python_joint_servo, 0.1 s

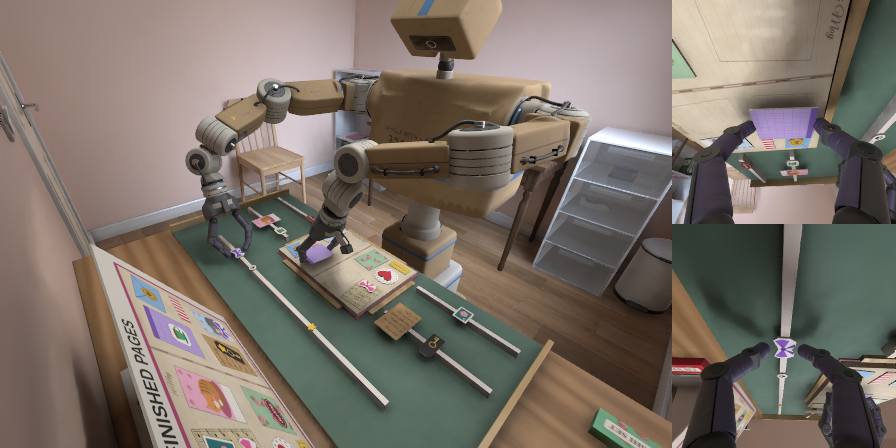R joints 97 16 -127 43 -47 49 -46, 545 -213 40, 0 43 -90, -100 1 0, 32, tips 0 -25 146, 0 24 146. L joints 95 1 -103 78 -53 12 -14, 399 -53 50, -4 -42 -91, 100 -9 0, 67, tips 0 42 146, 0 -41 147. Torso joints 448. Base. Camera 798 448 524, -58 -63 -52, -74 67 2
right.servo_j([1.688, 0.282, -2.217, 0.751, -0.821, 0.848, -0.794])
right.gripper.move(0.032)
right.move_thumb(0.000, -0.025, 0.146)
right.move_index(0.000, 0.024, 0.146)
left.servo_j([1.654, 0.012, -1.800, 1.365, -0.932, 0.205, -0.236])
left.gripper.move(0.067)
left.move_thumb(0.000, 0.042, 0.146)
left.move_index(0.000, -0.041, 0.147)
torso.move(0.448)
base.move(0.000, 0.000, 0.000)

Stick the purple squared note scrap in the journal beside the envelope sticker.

right.servo_j([1.679, 0.281, -2.214, 0.749, -0.815, 0.838, -0.791])
right.move_index(0.000, 0.024, 0.147)
left.servo_j([1.641, 0.016, -1.806, 1.367, -0.922, 0.195, -0.243])
left.gripper.move(0.052)
left.move_thumb(0.000, 0.041, 0.146)
left.move_index(0.000, -0.036, 0.147)
